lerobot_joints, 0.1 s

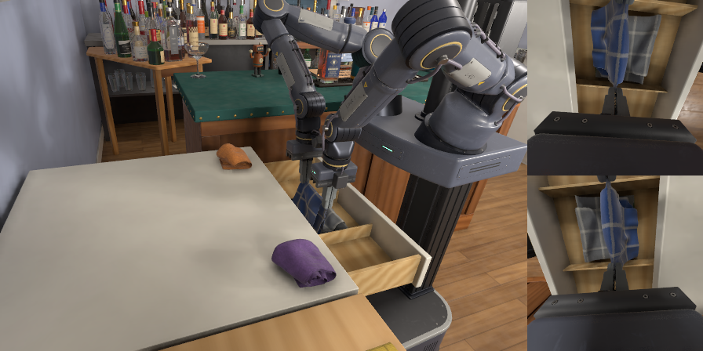R joints 18 68 29 122 -101 42 11, 337 -83 789, 1 10 -99, 100 -6 0, 2. L joints 5 67 23 118 -92 38 4, 346 55 789, 0 -5 -100, -100 7 0, 2. Torso joints 584. Base. Camera 837 680 1301, -37 -79 -49, -91 41 4
{"right_j1.pos": 17.9, "right_j2.pos": 68.0, "right_j3.pos": 29.4, "right_j4.pos": 122.3, "right_j5.pos": -101.2, "right_j6.pos": 42.2, "right_j7.pos": 10.9, "right_grip.pos": 2, "left_j1.pos": 4.7, "left_j2.pos": 67.4, "left_j3.pos": 22.8, "left_j4.pos": 117.6, "left_j5.pos": -92.0, "left_j6.pos": 37.9, "left_j7.pos": 4.0, "left_grip.pos": 1, "t1.pos": 583.9, "forward.pos": 0.0, "left.pos": 0.0, "turn_left.pos": 0.0}

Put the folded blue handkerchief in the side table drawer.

{"right_j1.pos": 17.9, "right_j2.pos": 70.6, "right_j3.pos": 28.1, "right_j4.pos": 123.3, "right_j5.pos": -106.5, "right_j6.pos": 42.4, "right_j7.pos": 15.8, "right_grip.pos": 0, "left_j1.pos": 4.4, "left_j2.pos": 69.4, "left_j3.pos": 21.1, "left_j4.pos": 119.0, "left_j5.pos": -97.6, "left_j6.pos": 37.1, "left_j7.pos": 9.6, "left_grip.pos": 0, "t1.pos": 584.0, "forward.pos": -0.2, "left.pos": 0.0, "turn_left.pos": 0.0}
